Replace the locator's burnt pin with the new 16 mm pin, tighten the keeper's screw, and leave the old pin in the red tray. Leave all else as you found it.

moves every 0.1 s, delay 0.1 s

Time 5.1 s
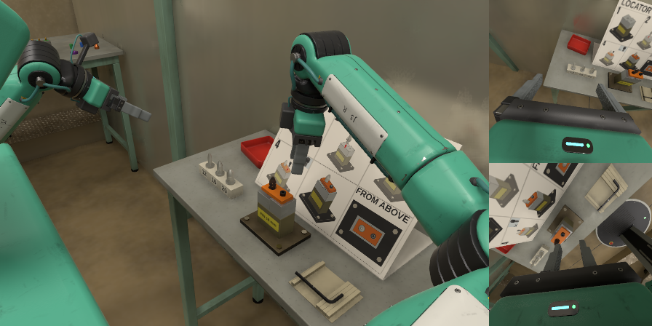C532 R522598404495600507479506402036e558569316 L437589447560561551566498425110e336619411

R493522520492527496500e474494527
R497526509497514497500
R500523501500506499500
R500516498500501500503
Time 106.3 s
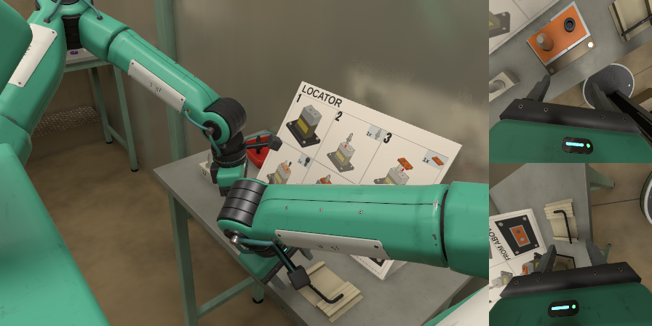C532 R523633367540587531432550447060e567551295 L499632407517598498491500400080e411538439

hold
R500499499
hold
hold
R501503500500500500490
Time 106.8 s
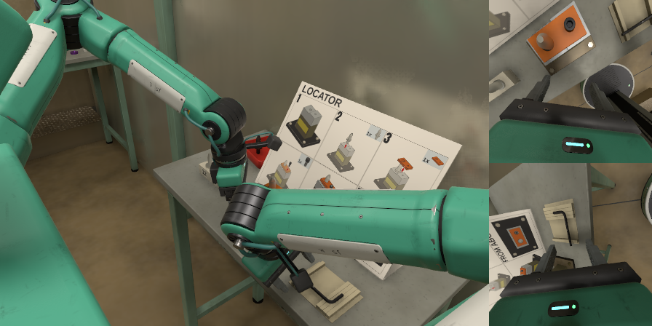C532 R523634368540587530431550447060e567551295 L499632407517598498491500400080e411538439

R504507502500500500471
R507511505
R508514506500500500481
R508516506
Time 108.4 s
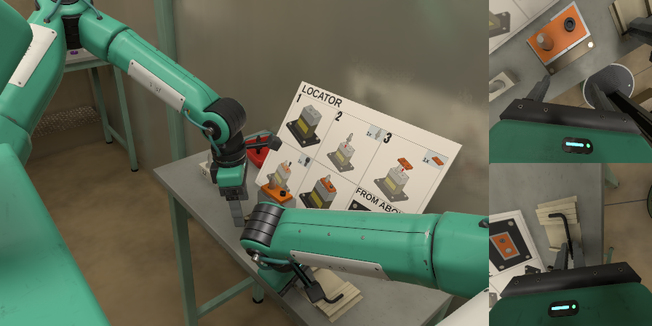C532 R530647374540587530431550447006e569560298 L499632407517598498491500400080e411538439

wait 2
R500496499
R500492499
R500487498
R500485498
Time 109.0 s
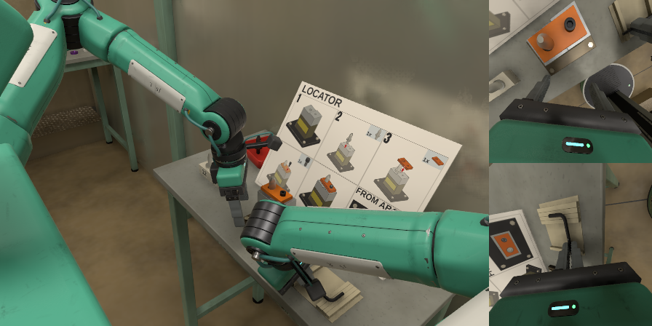C532 R530645374540587530431550447005e569558297 L499632407517598498491500400080e411538439

R500483499
R499483500
R499489499
hold
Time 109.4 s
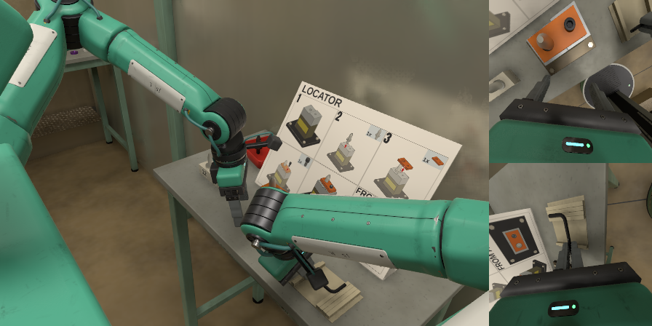C532 R530639374539587530431550447005e568554296 L499632407517598498491500400080e411538439

hold
hold
R500499499
R500498500501501500500
R500496504504503503500 L501494499500500496500
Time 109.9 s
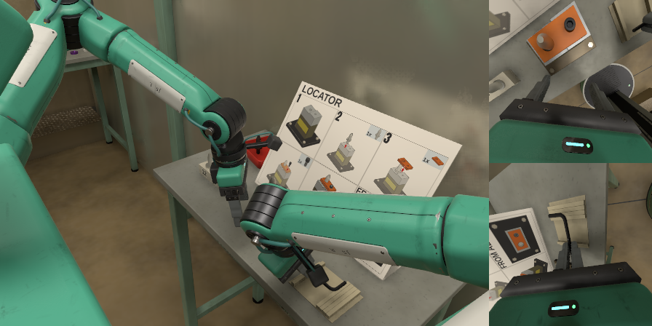C532 R530638374540587530431550448005e568554295 L499632407517598498491500400080e411538439

R500493509508507508500 L502489499500500492500
R500487517514513517500 L503484498499500488500e476507504
R500482525519519524500 L503481498499500486500
R501478530520522529500 L503483498499500487500
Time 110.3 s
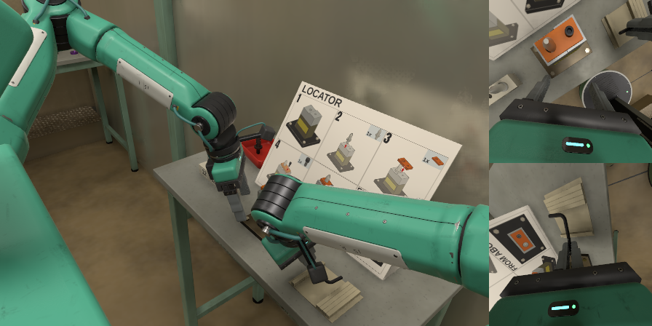C532 R530632383523588542410536475005e572560289 L500625407535594497491500400080e402540440

R501476532519523532500 L503486499499500489500
R501476533517523535500 L502492499
R501475533515523537500
R501475532512522539500 L500499498
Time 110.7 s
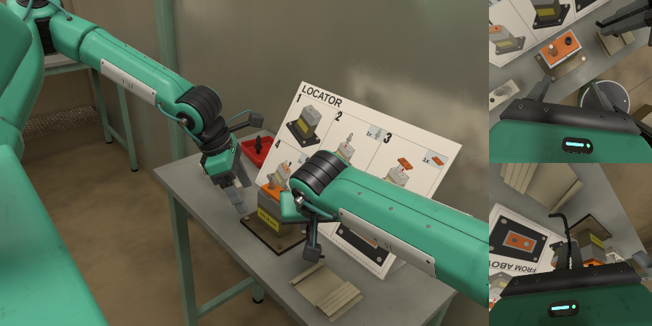C532 R530623395499582557401493508005e577571282 L501622407542591496491500400080e397541441

R501475532510521540500
R500474532507519541500
R500473531504517542500
R500473531500516542500
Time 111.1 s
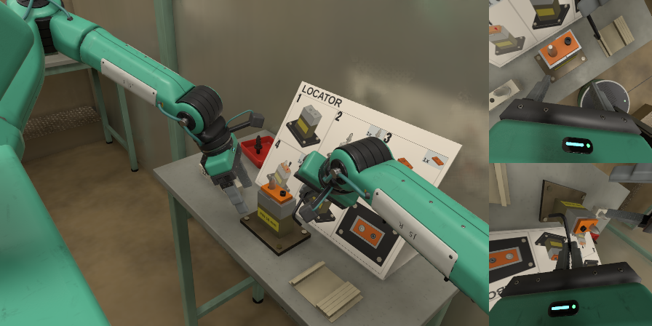C532 R531611411467565569434432532005e577584283 L501622407542591496491500400080e397541441

R501475529498514541500
R500484522498510532500e492523515
R500495514499506521500e494518509
R499504506500502510500e496513505 L499499498500500499500
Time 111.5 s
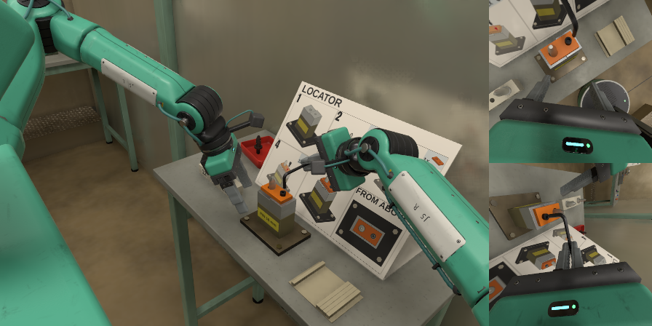C532 R531606420452550572471414541005e574593288 L501622407542591496491500400080e397540441

R499508500
R499505498
R499502498
hold
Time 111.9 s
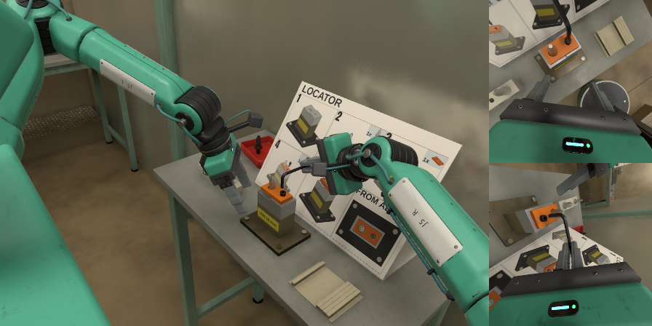C532 R531609420451550572472413541005e573595288 L501622407542590496491500400080e396541441

hold
L500499499
hold
hold
hold
R500498498
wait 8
R502501499
R503503499501500501500
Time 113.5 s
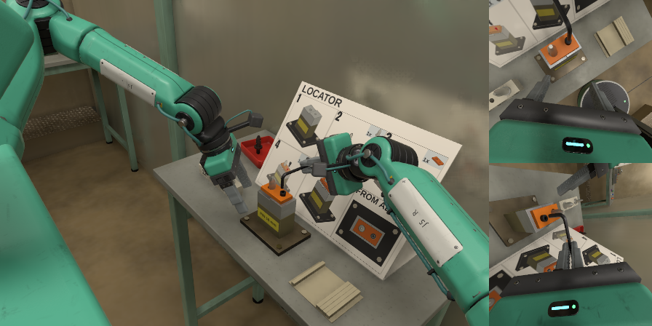C532 R531609420451550572472413541005e573595288 L501622407542591496491500400080e396541441

R502504499
R500503498
R500502498
hold
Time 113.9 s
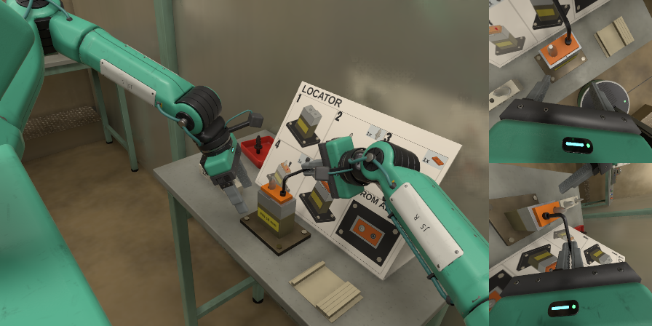C532 R532611420451549572472413541005e573597288 L501622407542591496491500400080e396541441

R500501499
R499501499
R499501499
R499501498
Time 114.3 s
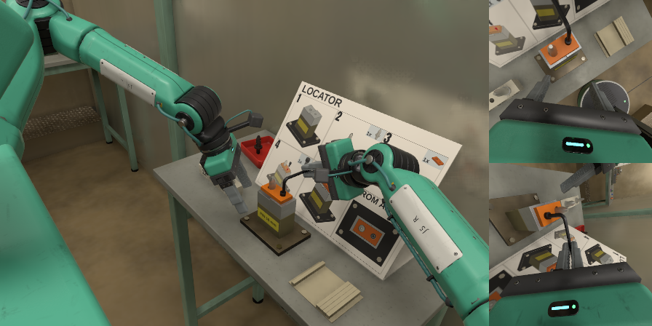C532 R532611420451549572472413541005e573597288 L501622407542591496491500400080e396541441

R500501498
R500502498
hold
hold
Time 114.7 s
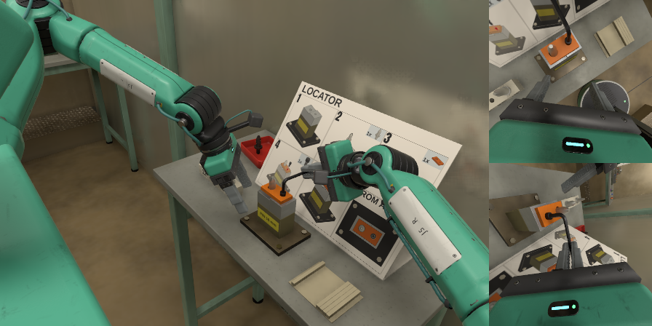C532 R532612420451549572473413541005e573598288 L501622407542590496491500400080e396541441

hold
L496497499
R500499498 L490494499
R501499497500502500500 L480489500
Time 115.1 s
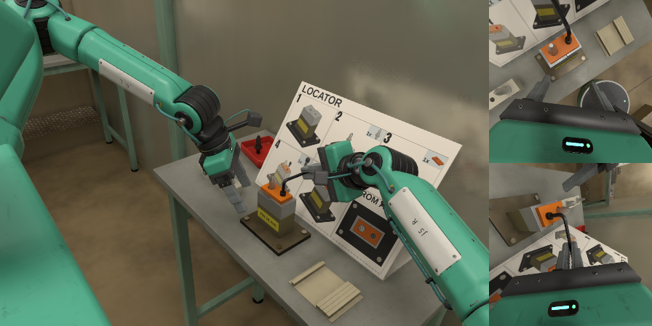C532 R532613420451549572473413541005e573598288 L498621407542590496491500400080e394541441

R502500495500505500500 L472484502
R504500492500509499500 L463479502
R505500491500512499500 L457476502e446520494
R505501490499513499500 L454474503e443526491
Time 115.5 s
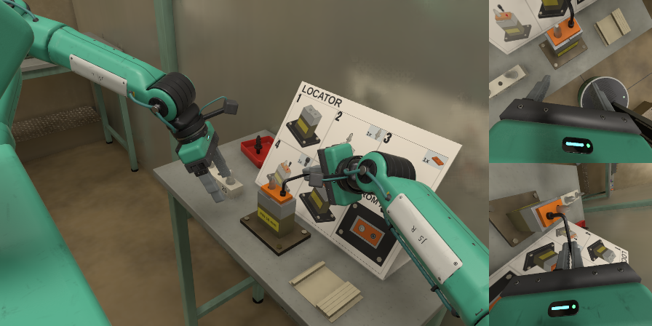C532 R533613418460549578478413543005e575594284 L484614408543590496491500400080e374546438

R505501488499514500500 L455474503e446531489
R504502487499514500500 L461477502e456531489
R503502486499513500500 L468481501e467531491
R503502486498513500500 L478487500e479520493
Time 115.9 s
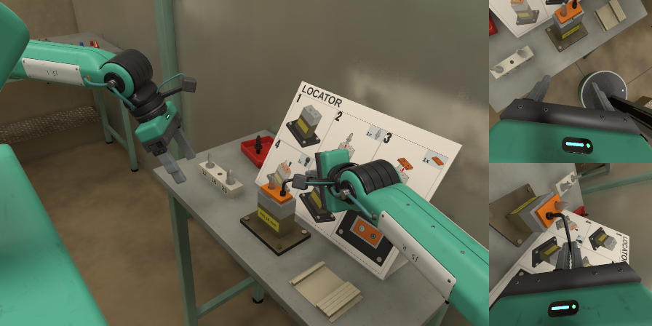C532 R534613415477548585487412546005e577589279 L467604410543590496491500400080e354560434

R502503485498513500500 L486492500e488514496
R501503485499513500500 L494495499e496505498
R500503484499513500500 Le500502500
R500504484498513500500
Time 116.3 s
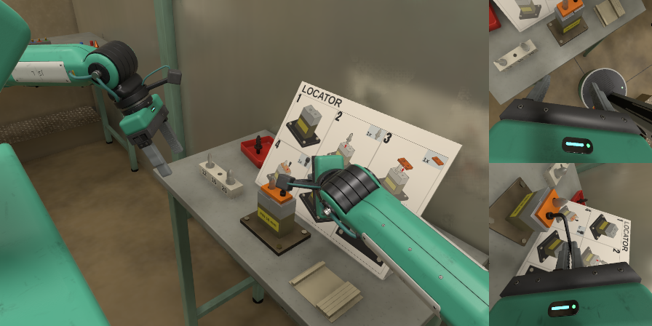C532 R535613412495547588498412547005e577594278 L463602410542590496491500400080e350563433

R499504484497513500500
R498504484497513500500
R497504484498513500500
R496505484498514500500
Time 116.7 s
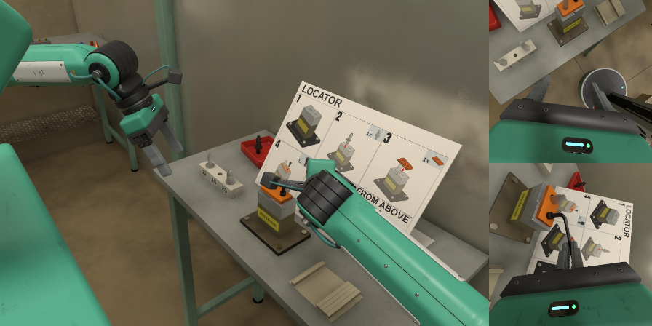C532 R535613408513547587508412546005e576599280 L464603411542591496491500400080e350564433

R495505483497514500500e496503511
R494505483497513500500
R493505484497513500500
R492505483497513500500
